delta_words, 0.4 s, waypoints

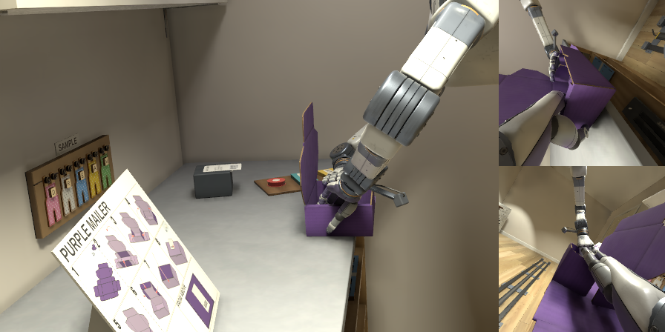R 231 527 1668, -4 75 -66, -23 -65 -73, 29, tips 56 104 75, 26 143 97, 4 153 102, -17 145 98, -40 123 85. L 150 511 1448, -52 84 15, -23 3 -97, 10, tips 15 -39 121, 20 -62 124, 4 -65 124, -12 -65 122, -28 -67 109. Base. Camera 1335, -2 23 97, 100 8 0

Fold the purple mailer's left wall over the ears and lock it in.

R right 1 down 3 tipaway 0 open 1t500499501i500500500r500500500l500499501 L left 1 up 3 tipaway 0 close 10t502486495i500510497m500505499r500504500l500504500 B500500500
